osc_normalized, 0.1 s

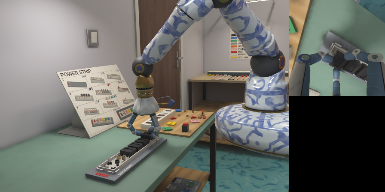R 425 244 36, 1 -9 -100, 1 100 -9, 36, tips 0 -19 130, 26 13 132, -26 13 132. Base. Camera 10 1021 348, 47 -86 -19, -88 -47 -4

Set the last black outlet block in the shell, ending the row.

[0.000, -0.002, -0.005, 0.000, 0.000, 0.000, 0.71, 0.000, -0.008, 0.004, 0.000, 0.000, 0.000, 0.000, 0.000, 0.000, 0.000, 0.000, 0.000]
